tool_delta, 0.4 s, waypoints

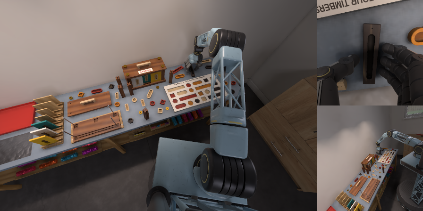R 308 912 892, 0 100 0, -100 0 -9, 44, tips 0 -35 176, 30 32 178, 0 32 178, -30 32 178. Base. Camera 1723, 0 87 49, 100 0 0

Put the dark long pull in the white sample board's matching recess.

R500500510500500500501t500500500i500500500m500500500r500500500
